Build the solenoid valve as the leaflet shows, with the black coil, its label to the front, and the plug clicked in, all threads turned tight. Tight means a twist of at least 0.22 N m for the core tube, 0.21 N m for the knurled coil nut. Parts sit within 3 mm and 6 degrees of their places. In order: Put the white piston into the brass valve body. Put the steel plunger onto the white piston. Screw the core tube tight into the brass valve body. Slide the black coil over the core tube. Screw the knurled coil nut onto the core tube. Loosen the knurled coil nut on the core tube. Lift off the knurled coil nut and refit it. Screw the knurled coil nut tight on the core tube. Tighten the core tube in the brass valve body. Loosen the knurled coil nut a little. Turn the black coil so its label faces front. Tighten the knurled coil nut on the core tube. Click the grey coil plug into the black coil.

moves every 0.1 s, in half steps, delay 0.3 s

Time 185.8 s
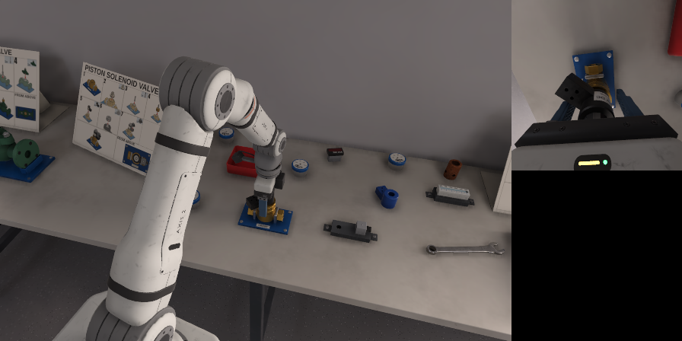C542 R509701435500600500528500596074e479576377

R500434500500500500470
R500446500
R500464500
R500484500
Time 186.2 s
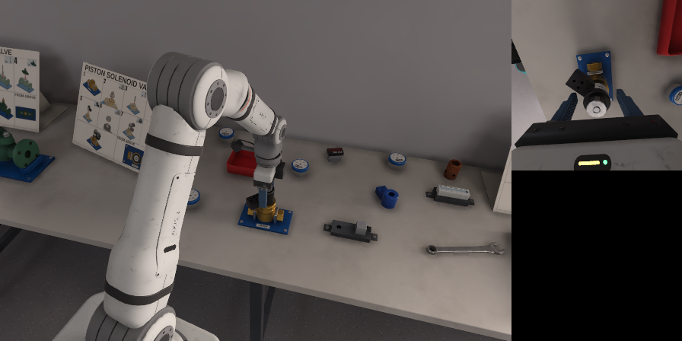C542 R509690435500600500528500596074e477572372

hold
hold
R500500500500500500460
R500500500500500500460
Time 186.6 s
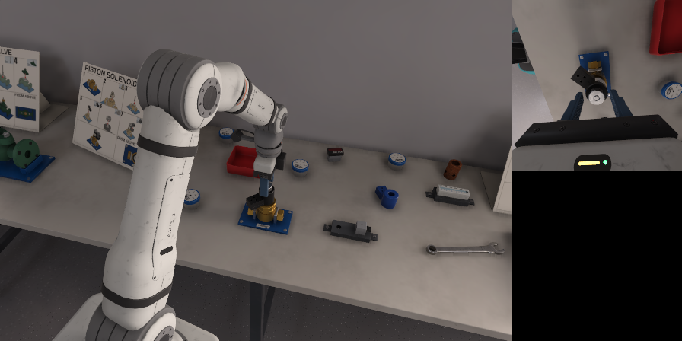C542 R509684435500600500528500596046e475569369

R500500500500500500465
hold
R500500500
hold
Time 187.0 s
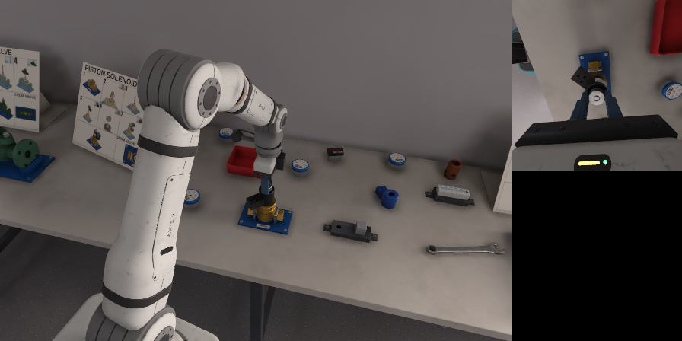C542 R509684435500600500528500596029e475569369

R500500500500476500500
R500500500500432500500
R500500500500422500500
R500500500500456500500
hold
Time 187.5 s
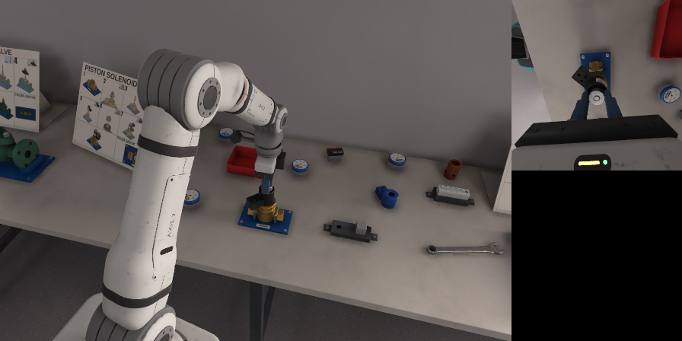C542 R509684435500600500516500599029e475569369

hold
R500500500500454500500
R500500500500408500500
R500500500500388500500
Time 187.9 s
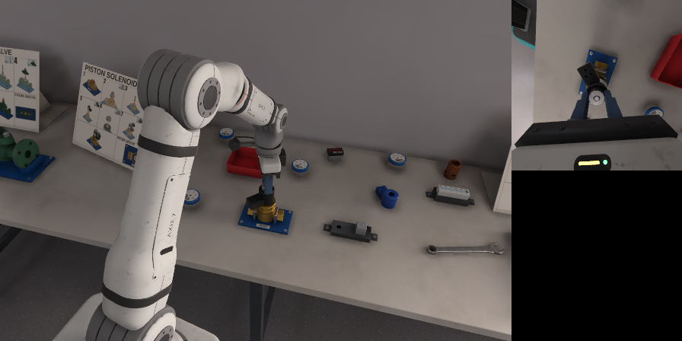C542 R509684435500600500487500599029e475569369

R500500500500396500500
R500500500500432500500
hold
hold
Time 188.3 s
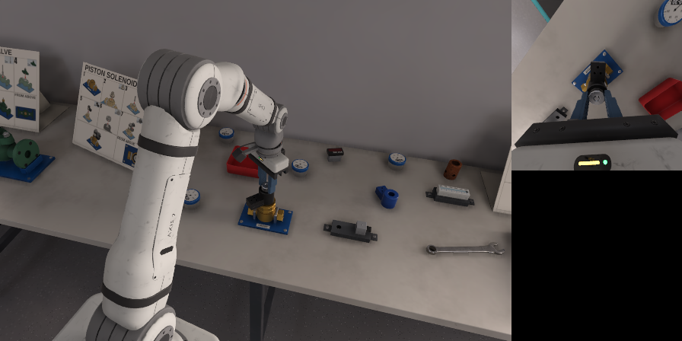C542 R509684435500600500432500573029e475569369

R500500500500500500500
R500500500500500500529
hold
hold
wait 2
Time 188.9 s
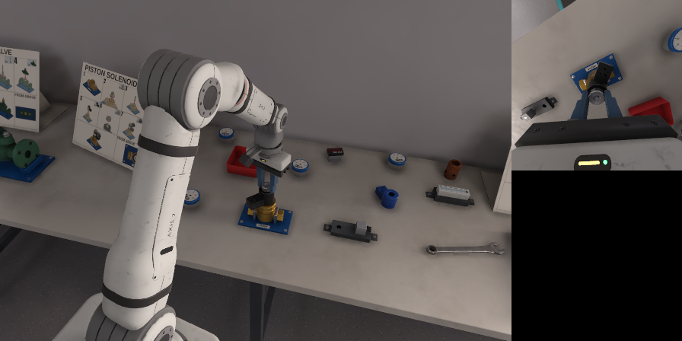C542 R509684435500600500419500558029e475569369

hold
R500502500
R500510500
R500522500
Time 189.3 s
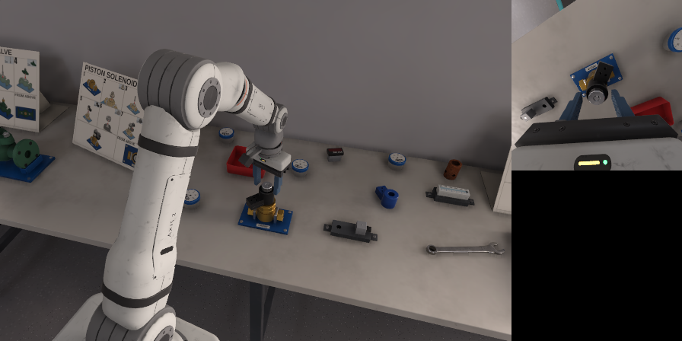C542 R509684435500600500419500558058e475569369

R500526500
R500524500
R500514498
hold
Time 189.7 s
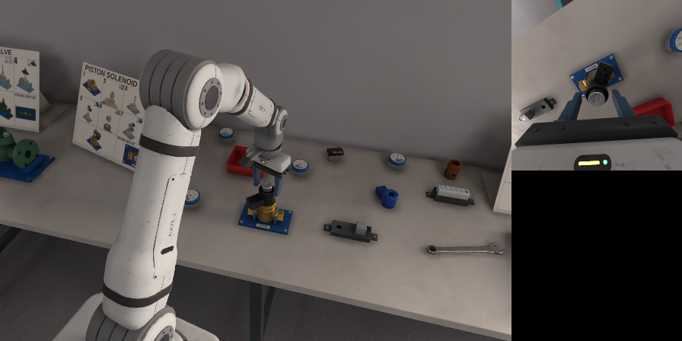C542 R509686435500600500419500558058e476570370

hold
R500498500500500500496
hold
R500500500500500500496
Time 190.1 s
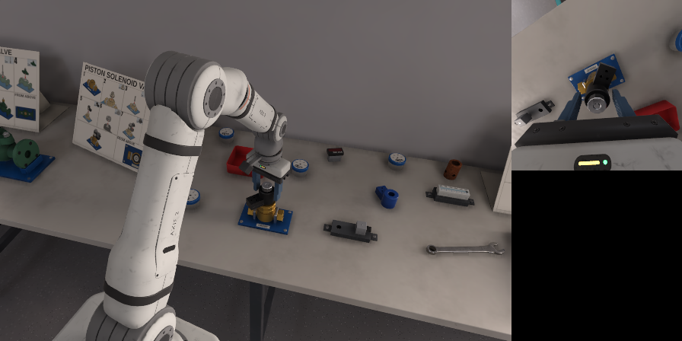C542 R509690435500600499419500558058e476571371

R500500500500500500496
R500500500500500500496
R500500500500500500496
R500500500500500500496
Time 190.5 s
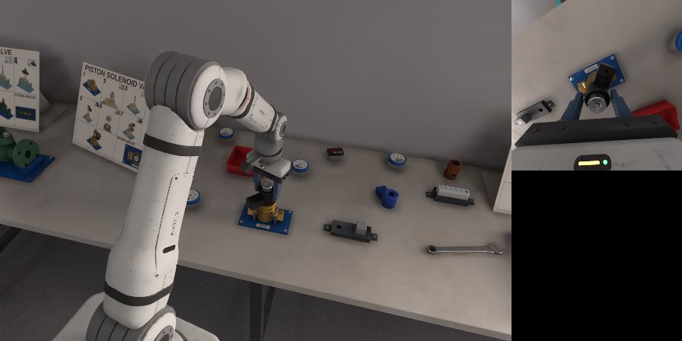C542 R509690435500600499419500558051e476571371

R500498500500500500496
R500498500500500500496
R500500500500500500496
hold
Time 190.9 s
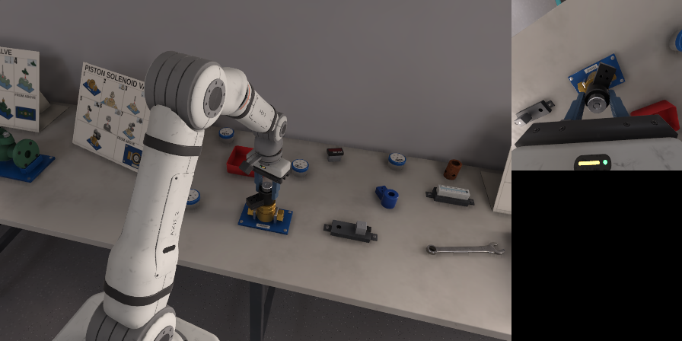C542 R509690435500600499419500558043e476571371

R500500500500500500496
R500500500500496500500
R500500500500472500500
R500500500500452500500
R500500500500462500500
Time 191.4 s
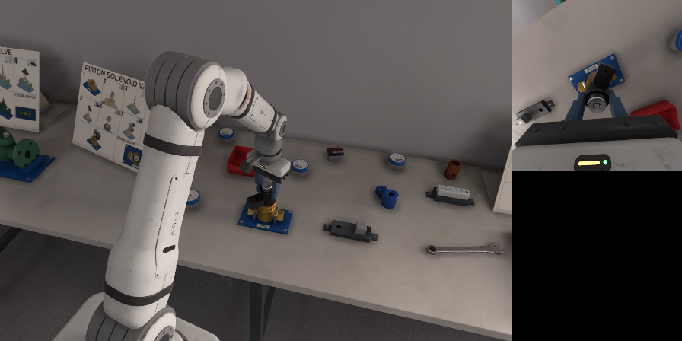C542 R509690435500600499419500558041e476571371

hold
hold
hold
R500500500500460500500
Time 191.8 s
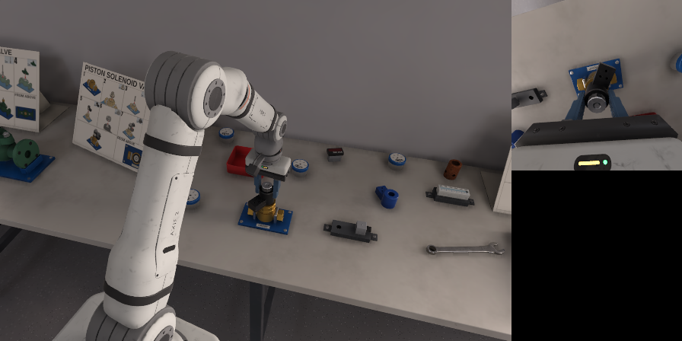C542 R509690435500600499407500537041e476571371

R500500500500420500500
R500500500500404500500
R500500500500404500500
R500500500500402500500
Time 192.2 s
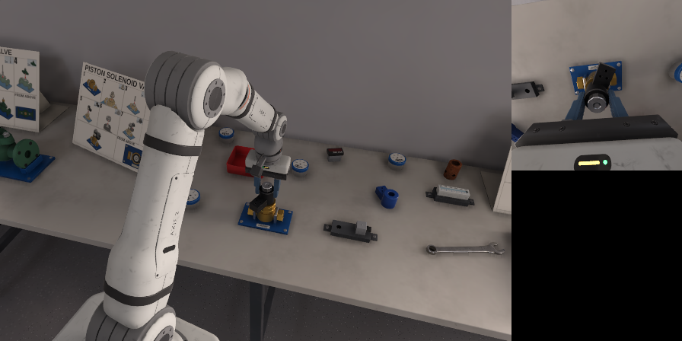C542 R509690435500600499402500519041e476571371

R500500500500402500500
R500500500500402500500
R500500498500402500500
R500500500500402500500
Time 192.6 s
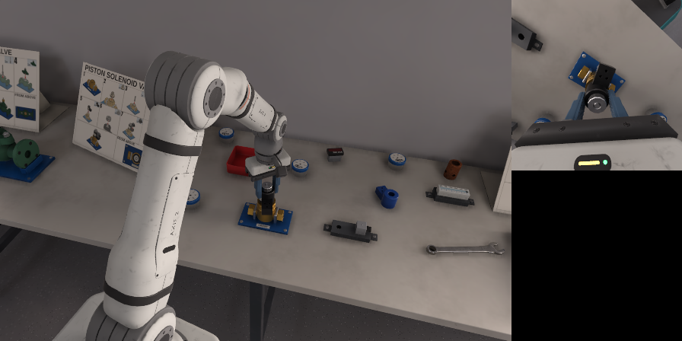C542 R509690435500600499413500451041e476571371

R500500500500402500500
R500500500500402500500
R500500500500408500500
R500498500500442500500
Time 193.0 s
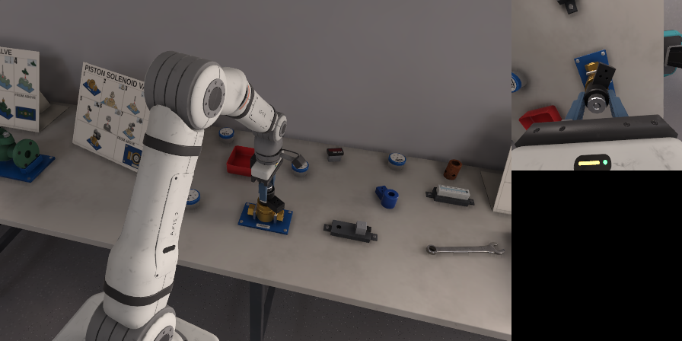C542 R509690435500600499466499406041e476571371

R500498500500478500500
hold
hold
hold
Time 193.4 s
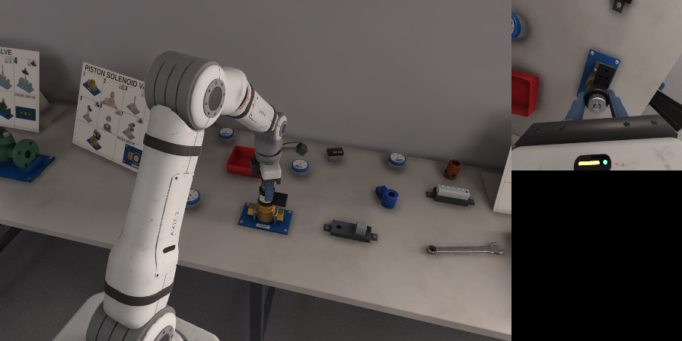C542 R509690435500600499518499402041e476571371

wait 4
R500498498500500500513
hold
hold
R500498500
hold
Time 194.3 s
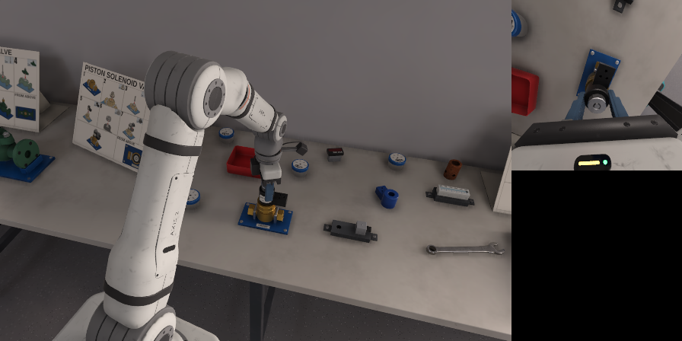C542 R509690435500600499518499402041e476571371

hold
R500494500
R500482500
R500472500
R498472500
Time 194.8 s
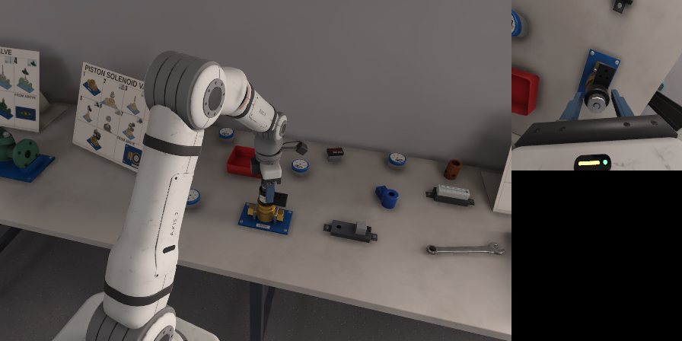C542 R509689435500600499518499402054e476571371

R498480498
R500490500
hold
hold
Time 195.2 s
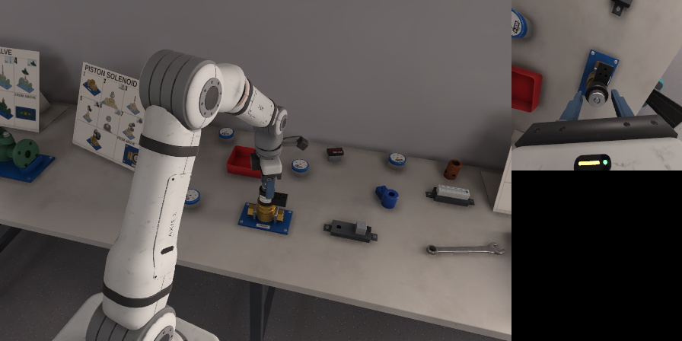C542 R509685435500600499518499402054e475569369

hold
hold
hold
R500502500
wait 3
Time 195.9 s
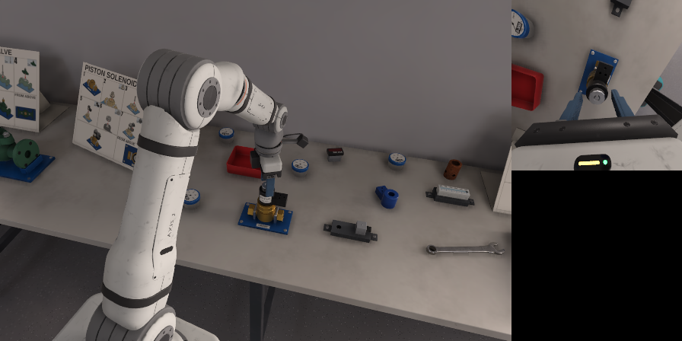C542 R509684435500600499518499402054e475569369

R500500498500500500460
R500500498500500500460
R500500500500500500460
R500500500500500500460
R500500500500500500460
R500498500500500500467
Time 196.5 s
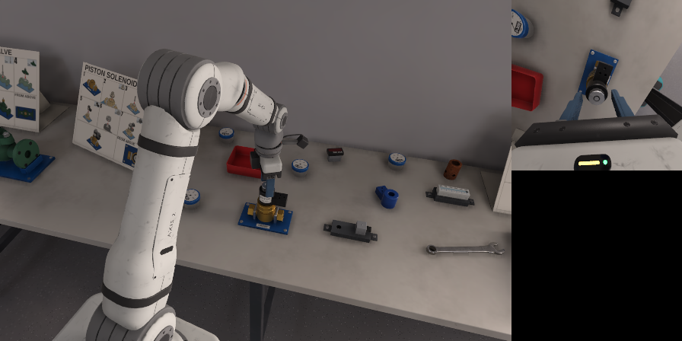C542 R509684435500600499518499402051e475569369

hold
hold
R500498500500524500500
R500498500500566500500
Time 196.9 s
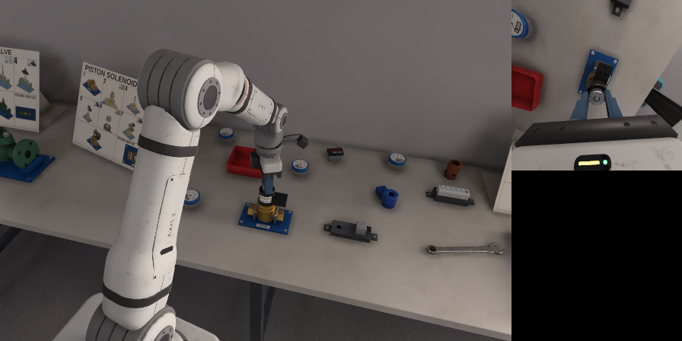C542 R509684435500600499518499402029e475569369

R500498500500600500500
R500498500500612500500
R500498500500612500500
R500498500500612500500
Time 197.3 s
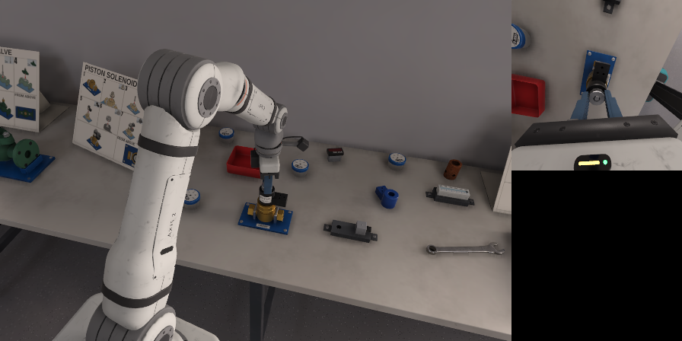C542 R509684435500600499497499400028e475569369

R500498500500588500500
R500498500500546500500
hold
hold
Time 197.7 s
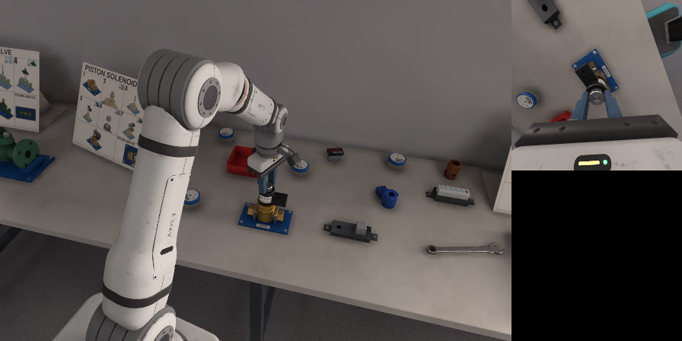C542 R509684435500600499426500433028e475569369

hold
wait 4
R500496500500546500500
R500496500500584500500
R500496500500568500500
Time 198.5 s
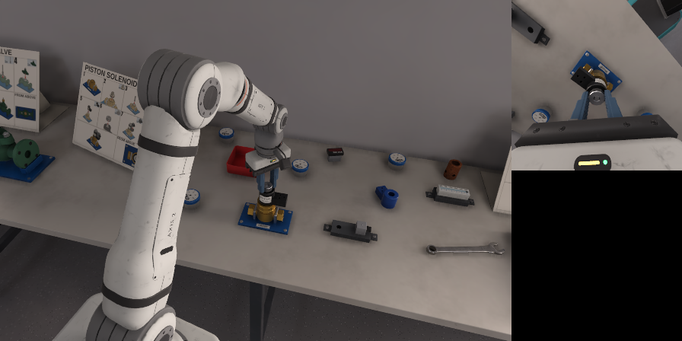C542 R509684435500600499414500449028e475569369

R500496500500528500500
R500498500
hold
R500498500500502500517
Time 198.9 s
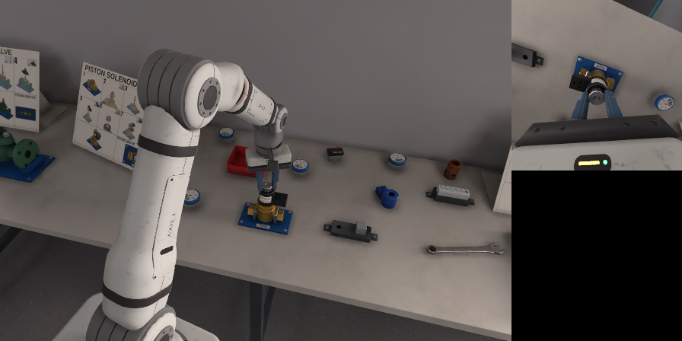C542 R509684435500600500401500485029e475569369

hold
hold
hold
hold
hold
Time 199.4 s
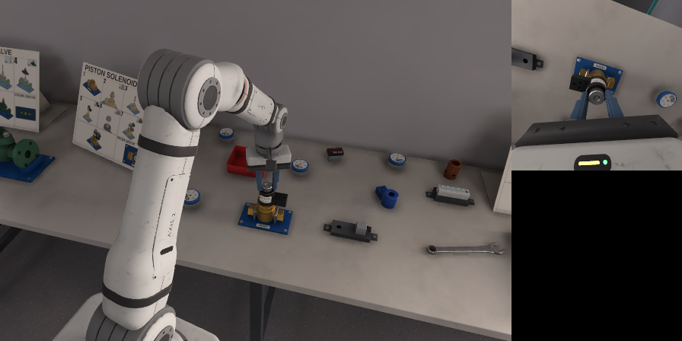C542 R509684435500600500401500487036e475569369

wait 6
R502482500500498498524
R504464500502494494500
R512452498504486488500
R520452495503478482500
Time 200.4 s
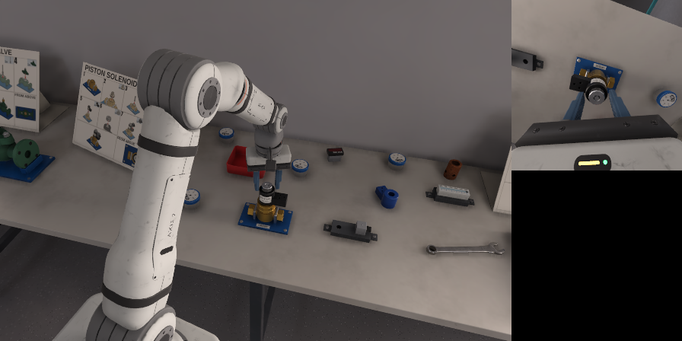C542 R509684435500600499401500488046e475569369

R530458495501476480500
R536466495499478480500
R544478492497480480500
R552488490493482482500
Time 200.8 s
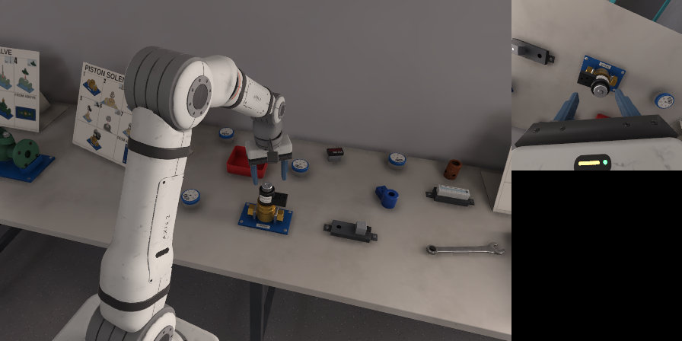C542 R512675435508600502403508479070e472566364

R564502487489478480500
R572512487485474479500
R573522485483474479500
R571526485481474481500
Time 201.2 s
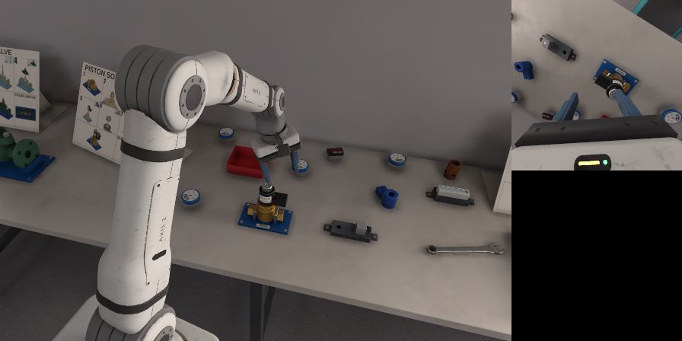C542 R520670433521598502409520464070e471565361

R567532485479472483500
R565534485479472483500
R563536485479472485500
R561536486477472487500
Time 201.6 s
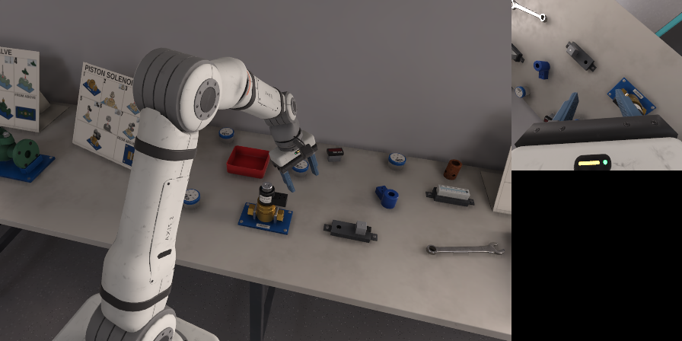C542 R535674430535594496421527445070e476568365

R560538488477472487500
R558540490477470487500
R556540488478470489500
R556540488476472491500
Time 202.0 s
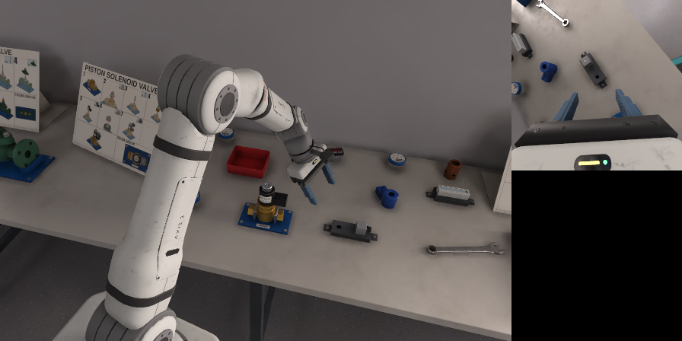C542 R549682427545588490437524426070e482573371

R552540490478474491500
R546538492482476493500
R538532493484478495500
R532526493486482495500
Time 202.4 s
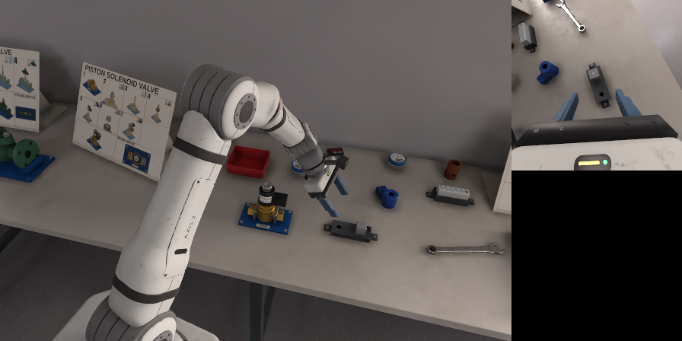C542 R561690425554583486456514411070e489579376

R524522495488486496500
R518516495492490496500
R510508498496494498500
R504502500
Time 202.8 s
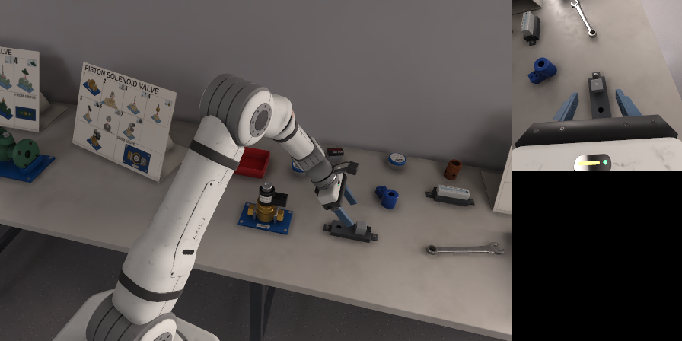C542 R569697423560578485471504404070e494585380

hold
hold
R510512496
R518526493500502500475
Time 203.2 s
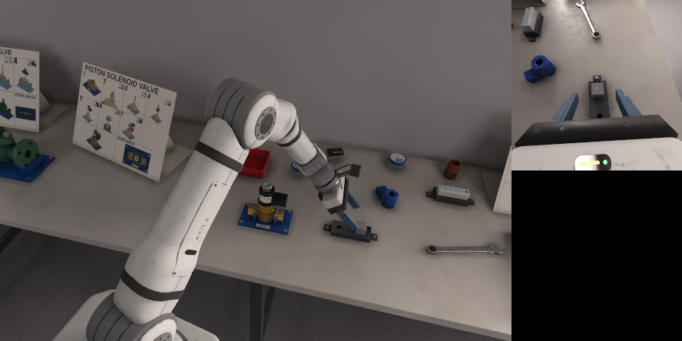C542 R572700423562577485476500403070e496587381

R524536491
R522536493
R518530493
R514524497
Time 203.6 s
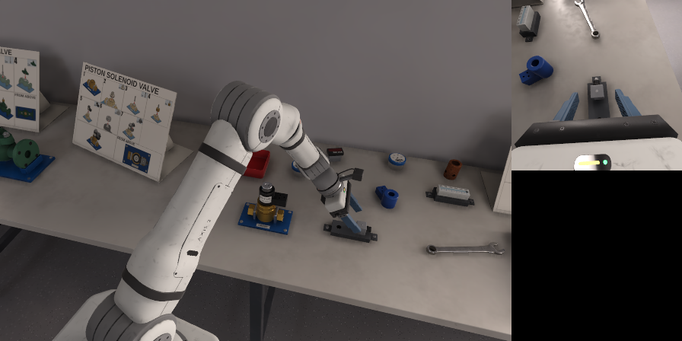C542 R574703422562577484475500403064e498588381

R508514500
hold
hold
R498498498500500500460
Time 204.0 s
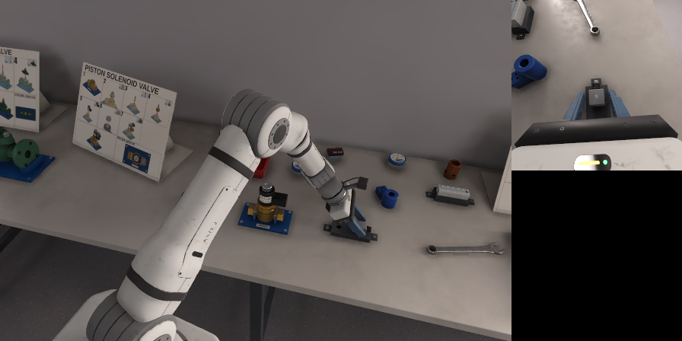C542 R578710421562577484475500403045e502593383

R498500500500500500460
R500500500500500500460
R500500500500500500467
hold
hold
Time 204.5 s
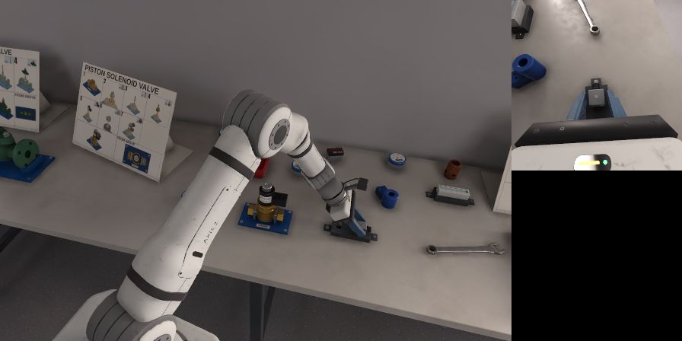C542 R578710421562577484475500403033e502593383

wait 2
R500484500
R498470500
R492460500
R482458503502502498500
